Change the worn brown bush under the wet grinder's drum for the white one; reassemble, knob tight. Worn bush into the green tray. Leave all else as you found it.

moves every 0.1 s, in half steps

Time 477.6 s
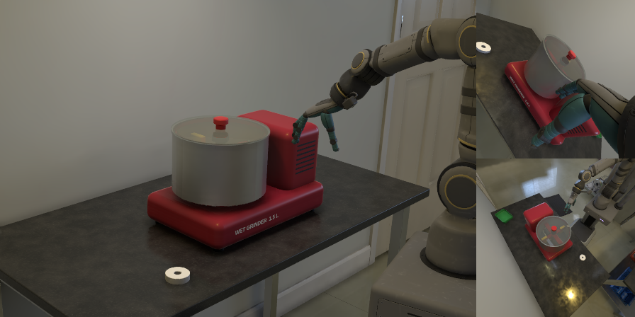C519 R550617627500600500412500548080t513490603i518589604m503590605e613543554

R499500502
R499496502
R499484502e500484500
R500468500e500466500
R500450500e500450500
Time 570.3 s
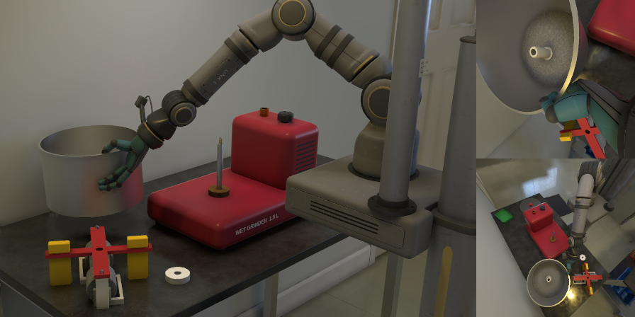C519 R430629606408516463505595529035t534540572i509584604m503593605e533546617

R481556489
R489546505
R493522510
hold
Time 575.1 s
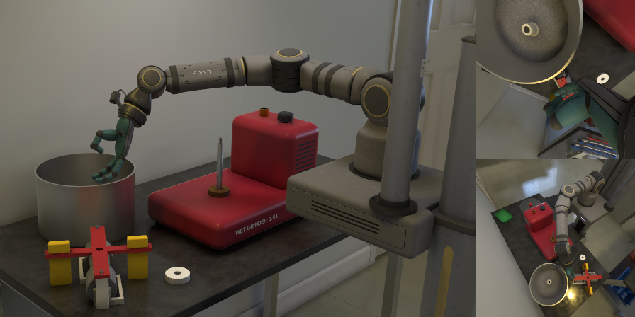C519 R427621603421523443533594491036t526537568i518583605m503590605e534578638

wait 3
Rt500500501
Rt500499511i499502500m500489500
Rt498486529i497504499m500467492
Rt493465535i496505499m501452473
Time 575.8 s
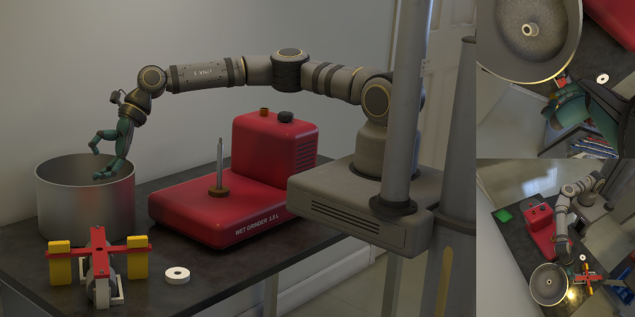C519 R427621603421523443533594491031t526533586i516585605m503569602e534577638

Rt491457526i496504499m502459461
Rt489464509m502478465
Rt491479499
hold
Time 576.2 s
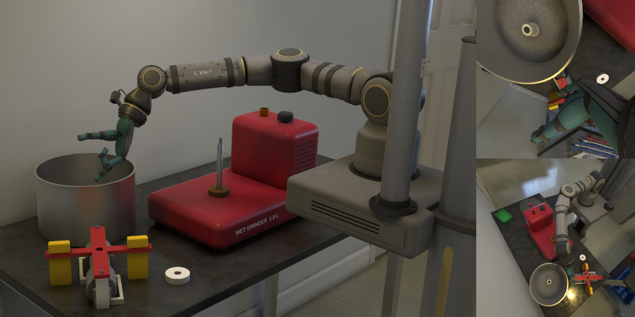C519 R427621603421523443533594491058t515492604i513589604m505537564e534577638

hold
R520498507509502494500t499505501i500496501
R540498516518506488500t500504501
R561498525526508479500t500505501
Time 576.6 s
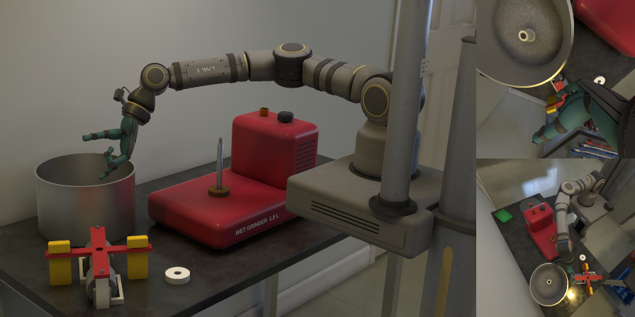C519 R431621604421529446537593496054t513494604i513585605m505537563e536575640

R571502528532510476500t500504501i500496501
R574508530534510472500t500509502i500491502m500500498
R574512530537510472500t500502501i500496501m500500499
R574514530535510471500t500506501i500494501m500500498
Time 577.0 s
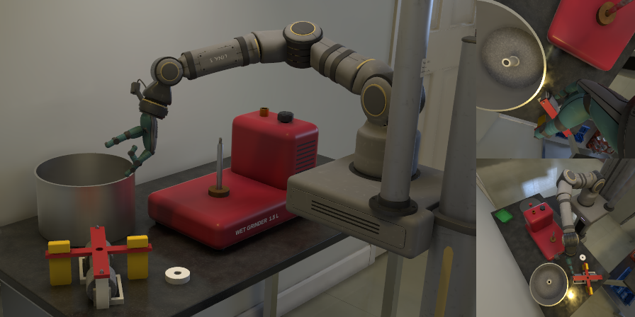C519 R443624610425551459551585512046t513499606i513579606m505537562e541563642

R573516529537510472500t500509501i500491501m500500497
R573518529534510472500t500515501i500486501
R574518527535510474500t500511500m500500497
R574518527534510472500t500489498i500511498m500500503
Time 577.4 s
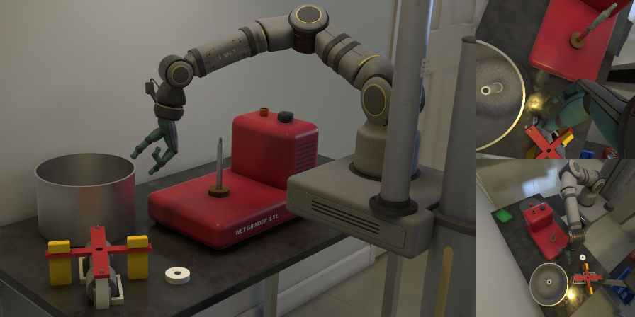C519 R455627614431568474564574523028t513511607i513567607m505537559e543554640

R574518527535510471500
R573520529535510471500
R573520529537512472500
R571520528537510472500
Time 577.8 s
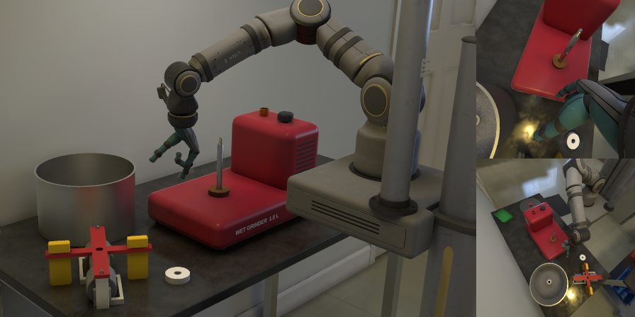C519 R469632620444583497577554534050t513496605i513582605m505537562e543548636

R571520528535510471500
R571522528534510472500
R573522529534512472500
R574522527535512474500
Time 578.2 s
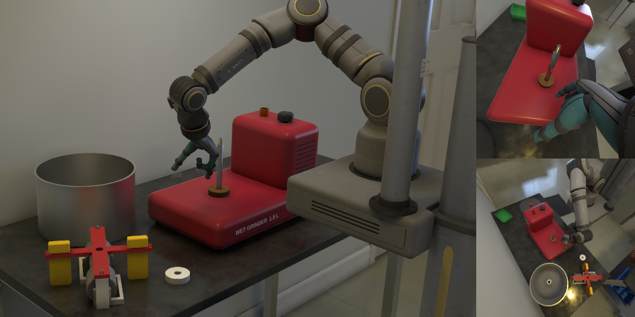C519 R481635625457589515586535537051t513496605i513582605m505537562e541546632

R571522528537510472500
R571522528537510472500
R569522526534510472500
R562520523529510476500
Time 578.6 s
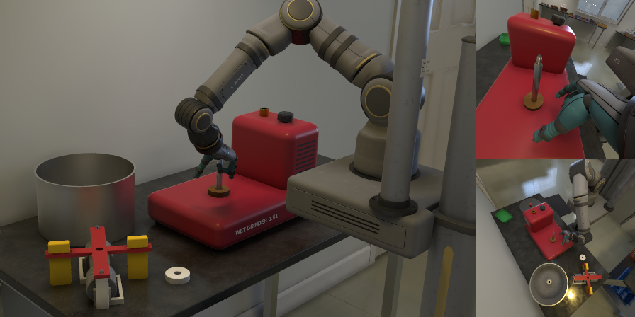C519 R493639630473589536592513537051t513496605i513582605m505537562e538547628

R550516520524508480500
R531510512
R514504508507502493500
hold
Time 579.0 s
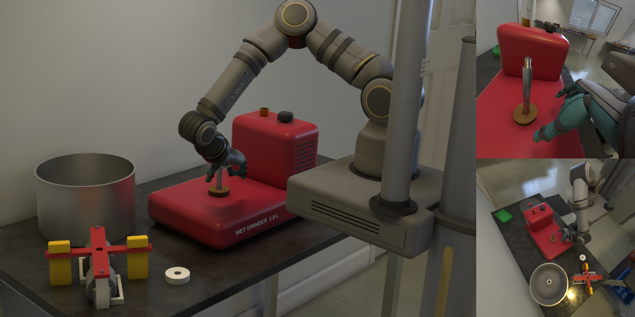C519 R500641633483587547594500534051t513496605i513582605m505537562e535550627

hold
hold
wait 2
R498510510t500501500i500499500
R493522520t500509501i500490501m500500499
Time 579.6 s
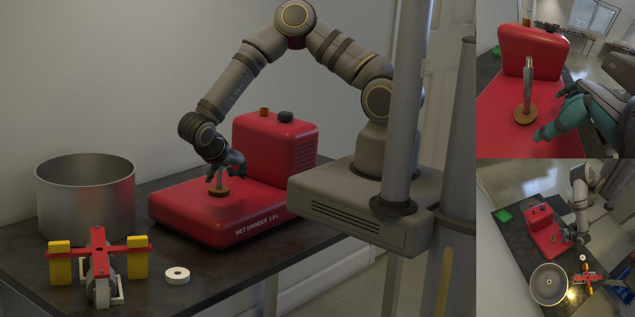C519 R500642634483587547594500534050t513496605i513581605m505537562e535550627

R491536530t500501500i500498500m500499500
R488542535t500506501i500493501
R487546540502500501500t500517500i500484500m500500498
R486542541t500501500i500499500m499500500
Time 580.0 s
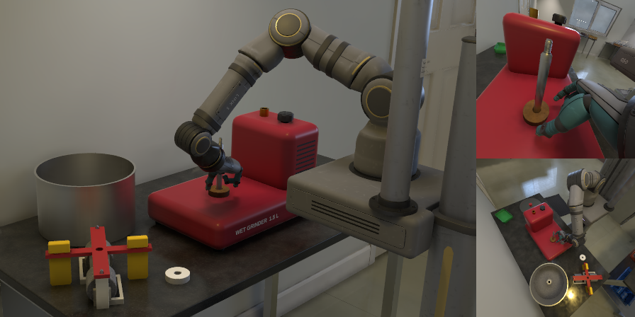C519 R498650640483587547594500534032t513508606i513568607m505537561e533555629

R488534538t500507500i500494500m500500499
R490524532t500490499i500512499m500500501
R495514521i500509499m500500501
hold
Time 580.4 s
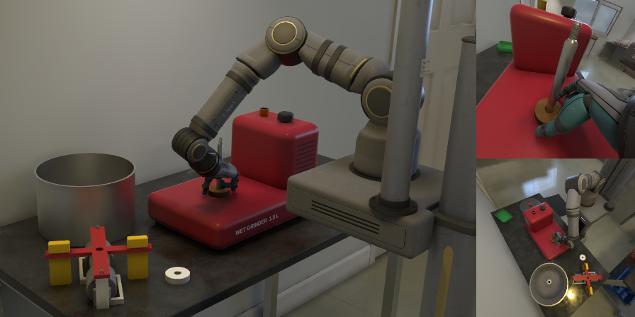C519 R496654645483586548594500534042t513502605i513577606m505536562e532560630

hold
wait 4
Rt500503500i500495500
hold
Rt500503500
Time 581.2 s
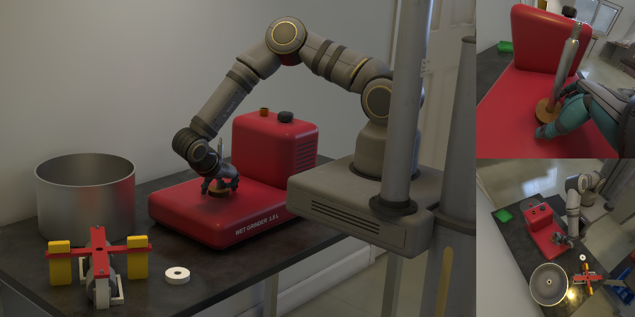C519 R496654645483586548594500534043t513500605i513577605m505536562e532560630

Rt500503500i500495500
Ri500495500
Rt500503500
Ri500495500
Rt500502500i500495500
Rt500502500i500499500
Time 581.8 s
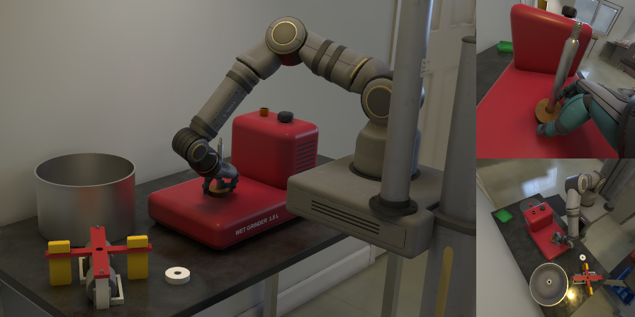C519 R496654645483586548594500534034t513506605i513569605m505536562e532560630

Rt500502500i500501500
Rt500503500
hold
Rt500503500
Rt500499500
Rt500511499i501487499m500500499
Rt501524496i502474495m500500497
Rt502534491i503467490
Rm500500497
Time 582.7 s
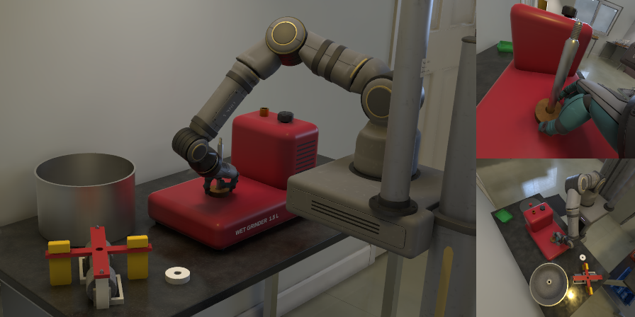C519 R496654645483586548594500534029t513510605i512567605m505536560e532560630

R500488500t503535490i505466489m500500497
R500470500
R500446500t502535490m500500497
R500428500
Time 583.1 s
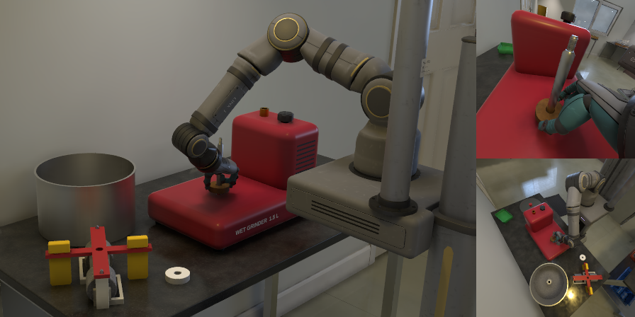C519 R496650645483586547594500534028t514510605i511567605m505537557e533557630

R499416502
R499412502m500500498
R499412502
R500412500
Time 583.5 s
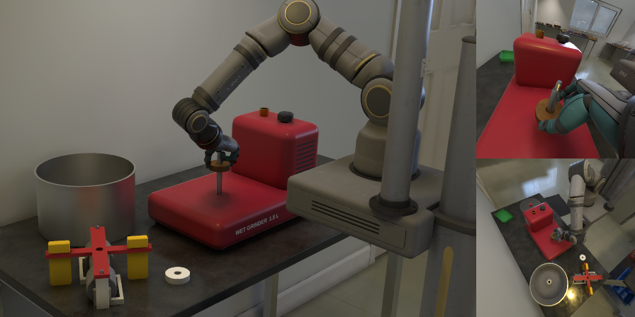C519 R496636645483586547594500534028t514511605i512567605m505537555e538547629

R500412500t501535490m500501498
R500412500
R500412503
R499412504
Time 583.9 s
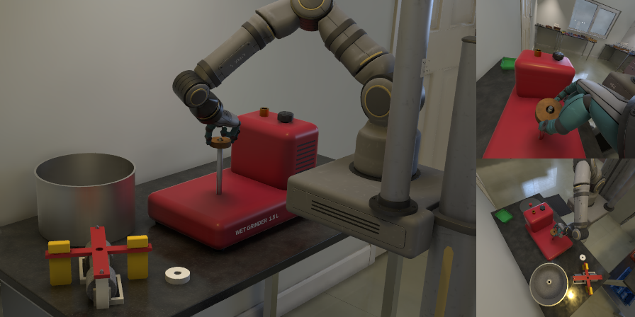C519 R496621645483586547594500534029t513510605i512567605m505538553e544539627

R502416521500496500500e541462494
R505426552500486500500
R510442587500478500500
R513460614500470500500
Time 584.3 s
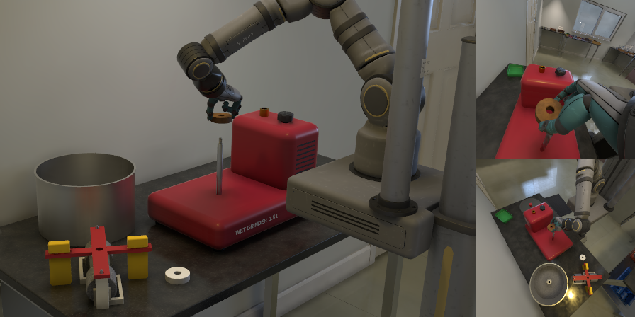C519 R496609650481586546592500538029t513510605i512567605m505538553e551532626

R514476627500466500500
R515484632500464500500
R515490632500464500500
R514492634500464500500
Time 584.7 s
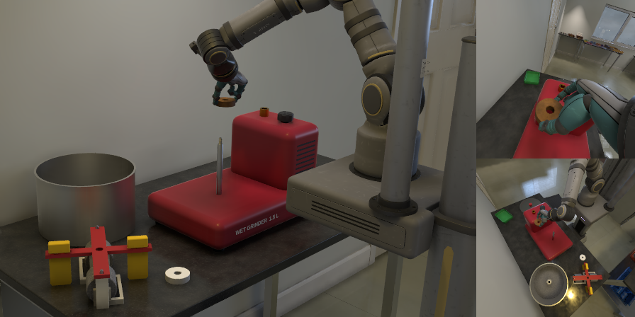C519 R498604674471587541581500558029t513510605i512567605m505538553e561529629

R514492634500464500500
R513494636502464501500
R514494637502464501500
R513496636502462501500
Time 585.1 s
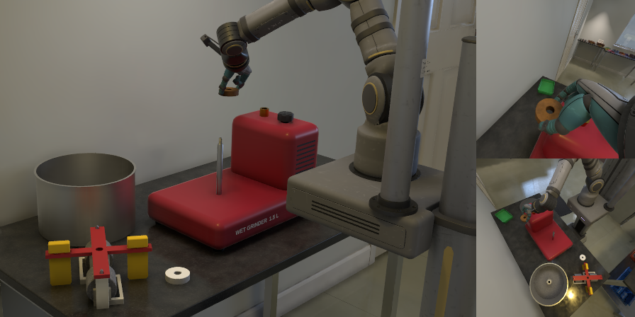C519 R500603697463587534567500574029t513510605i512567605m505538553e567529633

R514494637500462500500t500535490
R513494636500464500500
R513496631500466503500e528548558
R512496623500468503500
